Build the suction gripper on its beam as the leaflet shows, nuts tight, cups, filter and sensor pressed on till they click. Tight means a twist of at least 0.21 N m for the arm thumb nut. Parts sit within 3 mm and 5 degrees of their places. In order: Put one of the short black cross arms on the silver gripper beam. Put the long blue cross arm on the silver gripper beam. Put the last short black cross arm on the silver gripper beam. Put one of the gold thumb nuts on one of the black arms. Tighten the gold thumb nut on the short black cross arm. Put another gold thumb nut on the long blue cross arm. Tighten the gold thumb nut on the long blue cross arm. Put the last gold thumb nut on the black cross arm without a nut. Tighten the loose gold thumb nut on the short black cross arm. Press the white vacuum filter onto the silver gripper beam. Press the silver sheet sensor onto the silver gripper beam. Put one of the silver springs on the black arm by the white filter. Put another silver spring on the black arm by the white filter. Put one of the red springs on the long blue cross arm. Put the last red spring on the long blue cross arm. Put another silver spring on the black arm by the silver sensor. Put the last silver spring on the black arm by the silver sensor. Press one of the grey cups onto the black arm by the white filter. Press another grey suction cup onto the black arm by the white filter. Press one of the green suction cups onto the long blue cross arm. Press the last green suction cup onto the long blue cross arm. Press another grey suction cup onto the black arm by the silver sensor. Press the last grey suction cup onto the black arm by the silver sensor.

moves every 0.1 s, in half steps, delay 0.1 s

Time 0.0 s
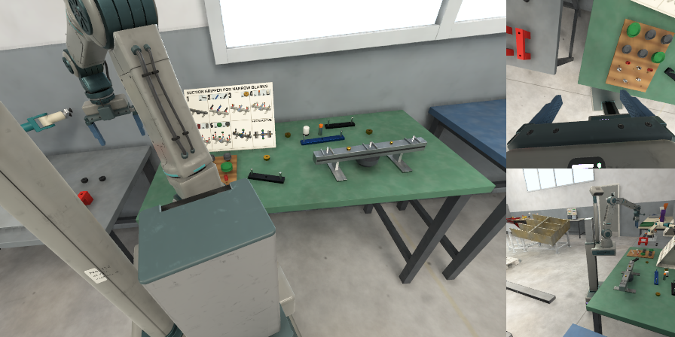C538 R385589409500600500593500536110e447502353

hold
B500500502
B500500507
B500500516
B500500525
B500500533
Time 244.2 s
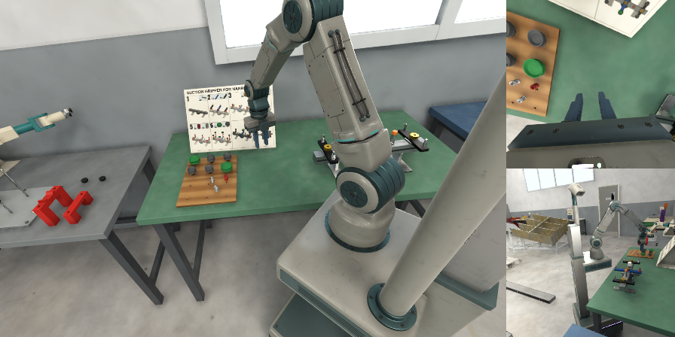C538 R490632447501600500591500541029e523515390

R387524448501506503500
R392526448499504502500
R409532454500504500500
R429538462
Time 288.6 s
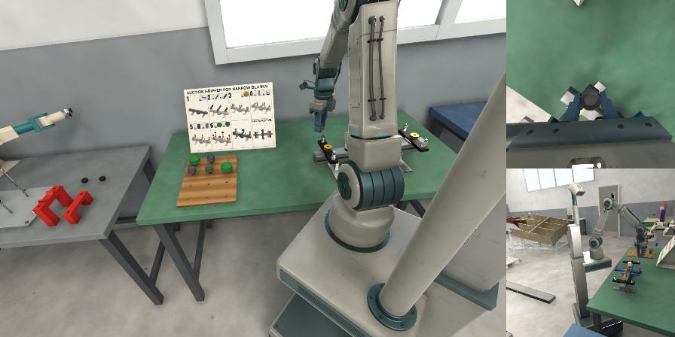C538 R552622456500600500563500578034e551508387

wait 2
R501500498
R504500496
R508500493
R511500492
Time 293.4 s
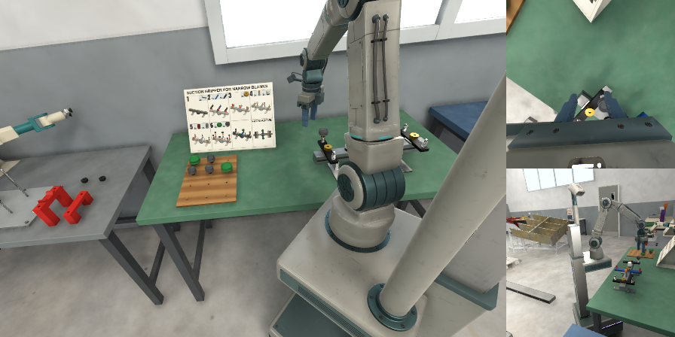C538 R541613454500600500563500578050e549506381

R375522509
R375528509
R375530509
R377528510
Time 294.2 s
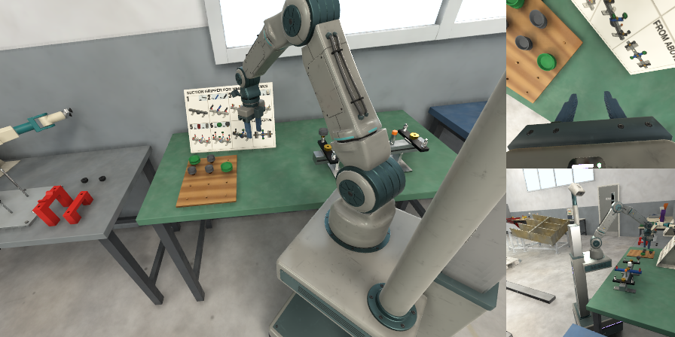C538 R483625459501600500563500578050e525517396

R377528510
R377530510
R379532509
R384536509
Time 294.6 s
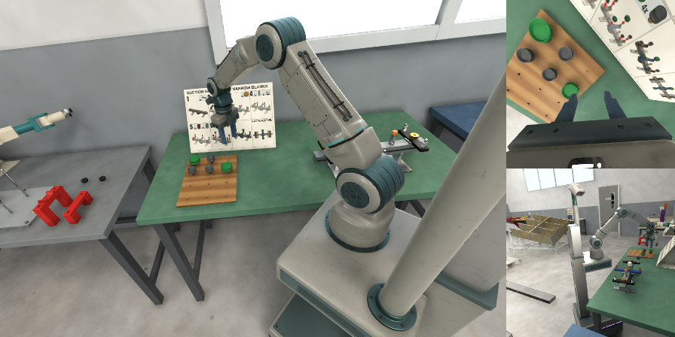C538 R456631461501600500563500578050e510530402

R400540508
R421544505
R451542504
R474534503
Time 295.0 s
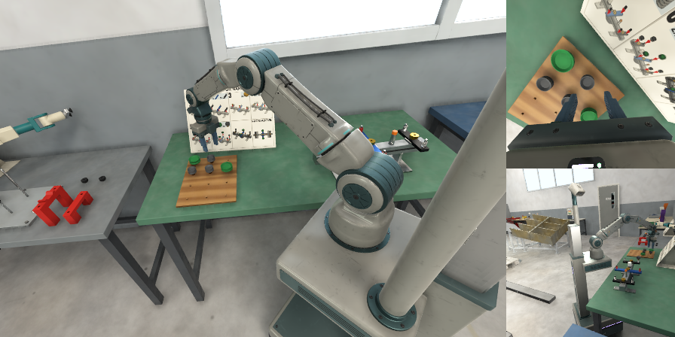C538 R437640462501600500563500578050e496546406

R491520500
hold
hold
hold
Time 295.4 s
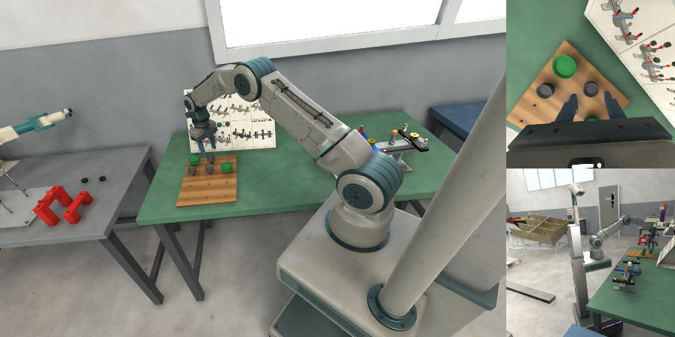C538 R435644462500600500563500578050e494550407

hold
R502512501
R501526503
R499540502
R500546500
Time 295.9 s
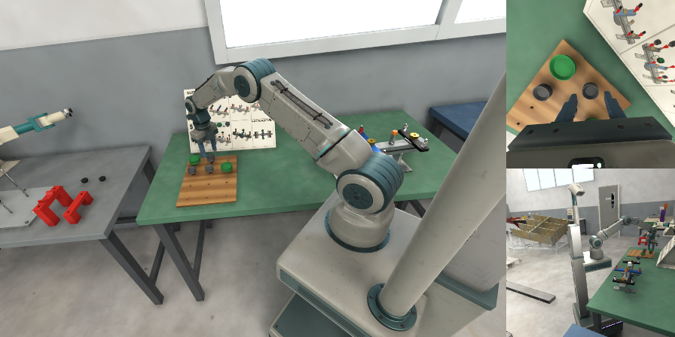C538 R435647463500600500563500578050e493551408

R501540498
R500530500
R500516500
hold
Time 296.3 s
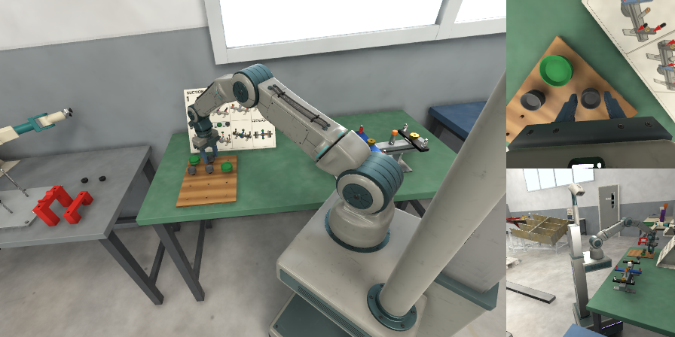C538 R435655463500600500563500578050e492556409

hold
R500500500
R500500500500500500460
R500500500500500500460
R500500500500500500465
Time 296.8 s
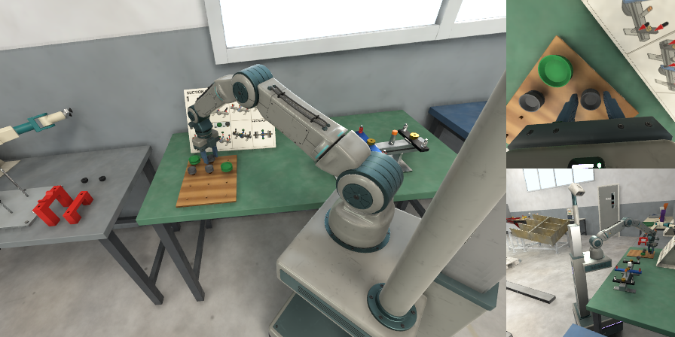C538 R435655463500600500563500578035e492556409

hold
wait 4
R500480500
R503460499
R521438493
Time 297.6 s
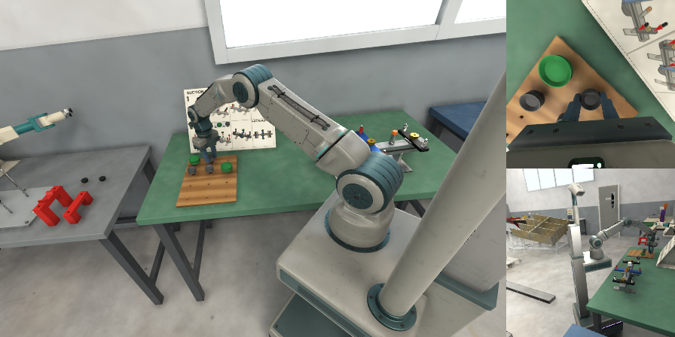C538 R435655463500600500563500578035e492555409

R545426487
R576428478
R602444470
R615458466
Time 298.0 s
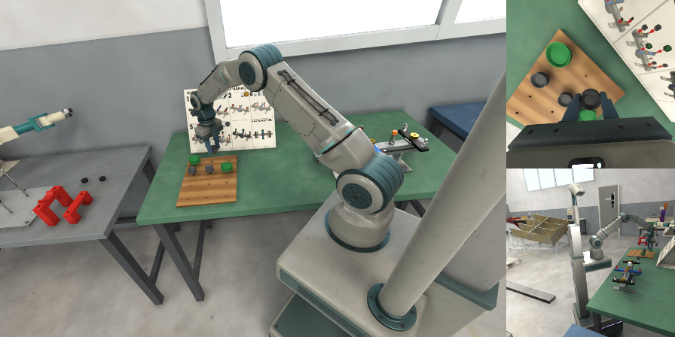C538 R444640460500600501563500578035e500540404

R618468465
R619474463
R621478464
R623480463
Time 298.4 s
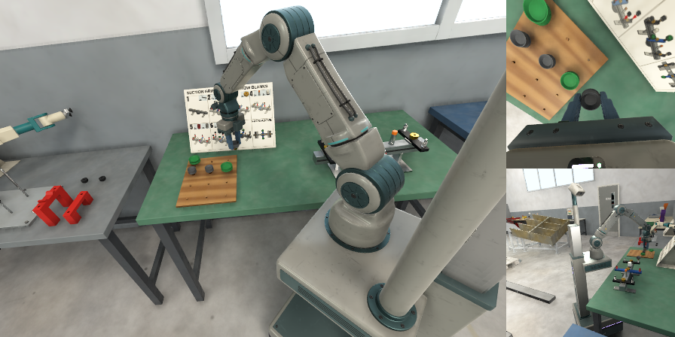C538 R469632452500600501563500578035e515523397

R623480463
R621480464
R621480464
R621482464498500499500
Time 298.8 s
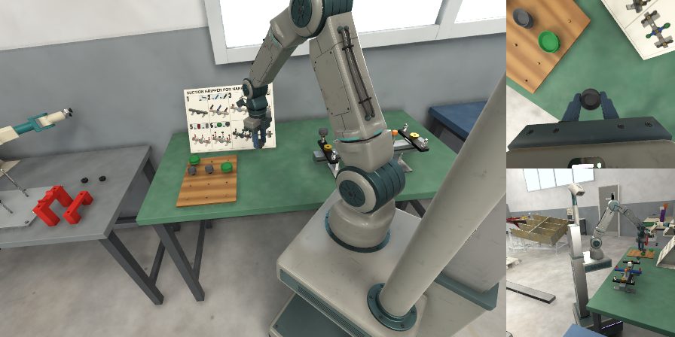C538 R495628444500600501563500578035e531511388

R621482464
R621480464
R621480464
R621480464
